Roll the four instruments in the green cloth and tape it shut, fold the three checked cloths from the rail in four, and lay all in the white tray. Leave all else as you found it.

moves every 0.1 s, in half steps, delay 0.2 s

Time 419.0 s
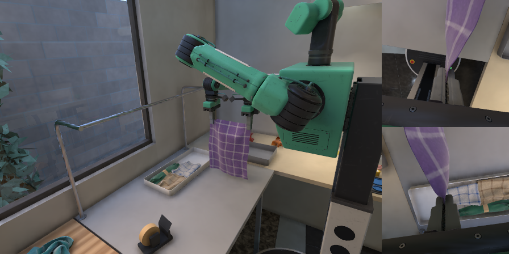C521 R526603526501600500442501419002e600555583 L571604496500600500558500582002e503505448

R468548451 L468546449
R466540443 L464540444501500502500
R464542444499500502500 L464542444499500502500
R467548447497500503500 L467546447497498503500
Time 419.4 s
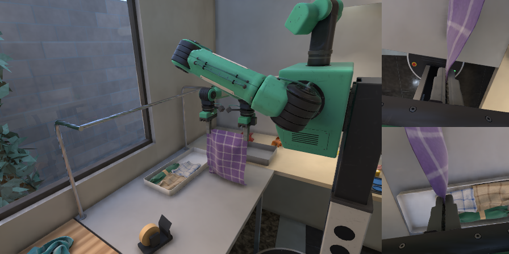C521 R520614518501600500442501419002e593561578 L565615488500600500558500581002e500509446

R468552451497500503500 L468550451
R469552453497500503500 L469552453497500503500
R471552452497500503500 L468554451497500503500e481530485
R471554452497500503500 L470554451497500503500e481530485
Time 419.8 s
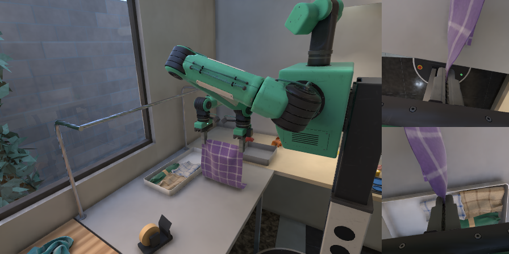C521 R513623509500600498442499419002e584567570 L558624479499600499558502582002e494514441

R471554454497500503500 L471554452497500503500e474544477
R472556456497500503500 L471556454495500504500e464572463
R473558460495500506500 L475560458493500504500e459592456
R479562467492500509500 L479562465492500507500e467606460
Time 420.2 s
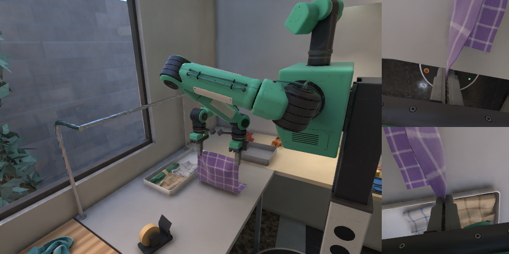C521 R505637498498600496442495419002e578574561 L550638467497600496558505581002e489522437

R493566483486500510500 L491566484486500510500e484610490
R507566504483500513500 L504566505483500513500
R525558528479500515500 L521558527479500515500e527586561
R536546543479500515500 L532548543479500515500e540570578
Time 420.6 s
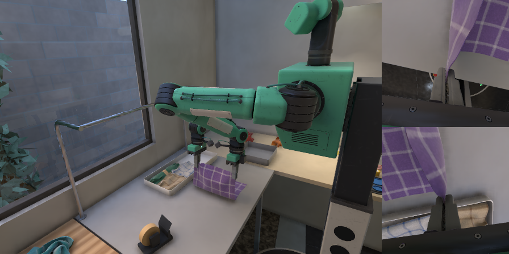C521 R501651492492599488442486420002e577583556 L546652462491599488557515581002e483544431

R537542547481500514500 L535544546481500514500
R534544544483500513500 L532544544483500513500
R533548540483500512500e566528532 L531548541485500511500
R531550539485500511500 L529550539486500510500
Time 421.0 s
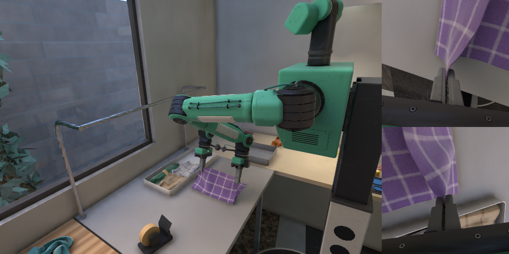C521 R508662501482595474445468423002e592592565 L552663471481594473555533577002e492559447

R527546534488500508500 L525548534490500509500e551554543
R523542528490500507500 L521542529492500507500e537566518
R516528518494500506500 L516528518493500504500e525552507
R510516512497500503500 L509516510497500503500e516528505
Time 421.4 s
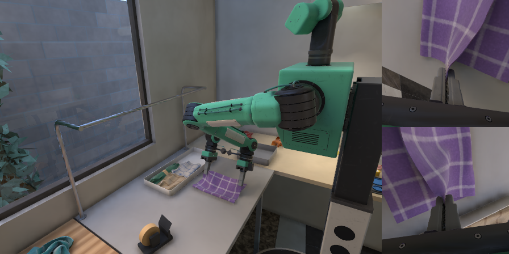C521 R514672509475590464447456427002e606598571 L558674479474590464552544573002e504570460

R505506503 L504506505
hold
hold
hold
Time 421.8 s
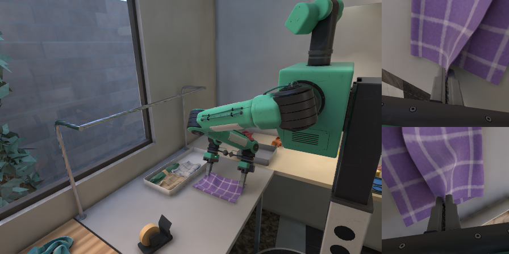C521 R516676512473589462448454428002e610600572 L560677482473588462551547572002e508577462

R501498502 L502500499
R502500506 L503502503
R502504512 L505506511
R501508518 L507510517e510526499
R504512526501500502500 L509514522e513538494
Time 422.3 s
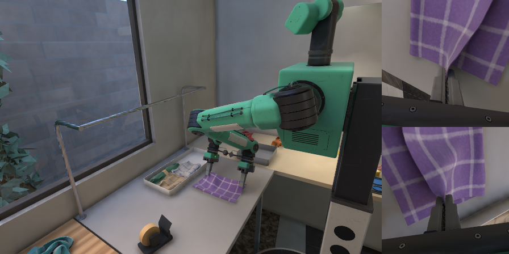C521 R516676513473589462448454428002e611600572 L560678482473588462551547572002e508578462

R504514528 L507514523498502501500e516534497
R505512524 L509512522e518526503
R506510519 L510512518e515524502
R505508515 L506508513e509524495
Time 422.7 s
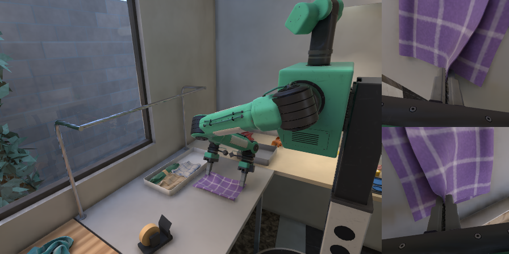C521 R516679519473588462449453428002e613600573 L562681487473588461551548571002e511584462

R502504508 L504504505e503520491
L501502502e500512492
R501498498 Le501506498
hold
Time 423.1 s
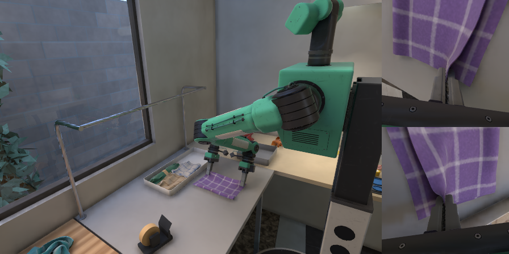C521 R517681522473588462449453428002e614601574 L563682490473588461551547571002e514589461

hold
R504500507498500501500
R505500515498500501512 L501498498502500501512
hold
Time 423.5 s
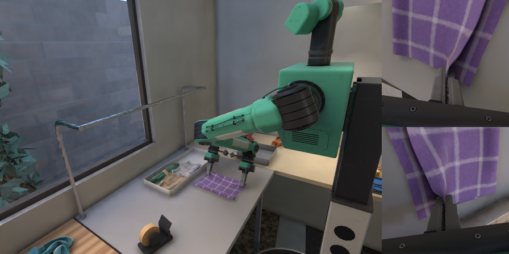C521 R517681522473588462449453428002e614601574 L563683490473588461551547572002e514589461

hold
R501498498
R501498498
hold
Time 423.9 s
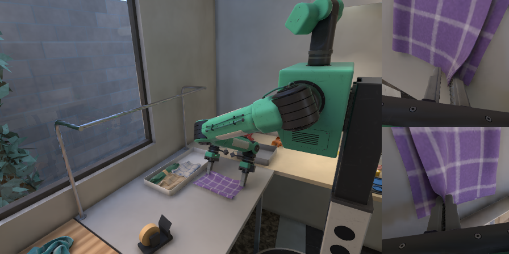C521 R518681524473588461449453428006e616601574 L563683490472588462551547572014e514589461

hold
R502498499 L502498499
R502498501 L504498501
R505498503 L504500501
R505498503 L502500501
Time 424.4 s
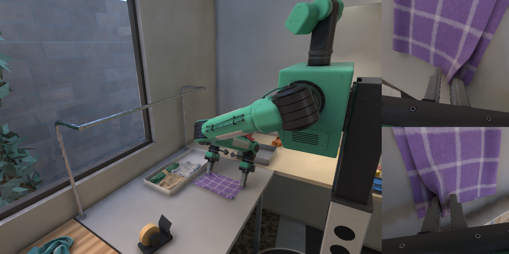C521 R518681524473588461449453428014e616601574 L563682491472588462551547572014e514589461

R508498506 L506498506
R509496510498500501500 L510496512498500501500
R510496514 L512496513
R510496514497500503500 L512498513499500502503
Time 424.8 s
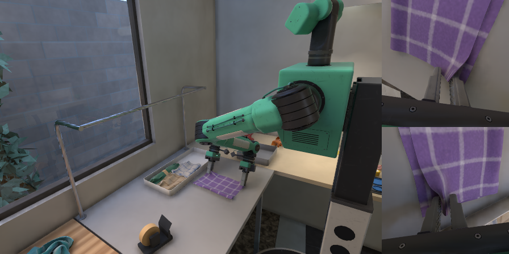C521 R519681526473588461449452428014e617601575 L564682492472588462551547572014e515590462

R512496513 L510498512497500503500
R512494513499500502504 L510494512
R510484512500500500500 L510484512
R509476510501500498500 L508476512503500497503
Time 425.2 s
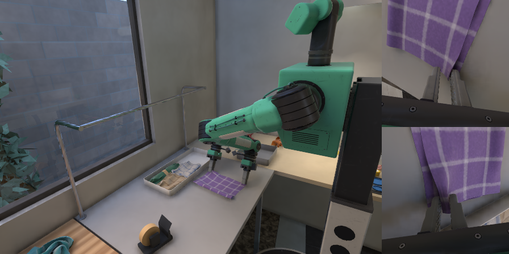C521 R522681529471587459450450429014e621600577 L567682495471587460550550571017e519591465

R509470510503500497500 L508470512505500496500e494480506
R511470509505500496500 L507470510e494478506
R507480504 L506480506502500499500
R504492499
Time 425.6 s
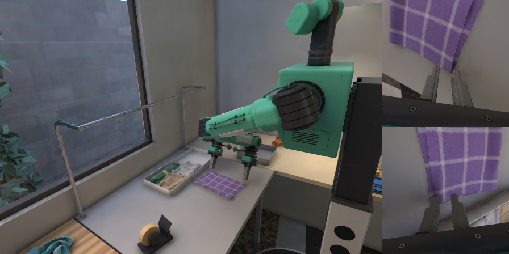C521 R523676532472588461449452429018e623598579 L568677498472588462551547572020e519588466

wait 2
R499498498
hold
R499498498
hold
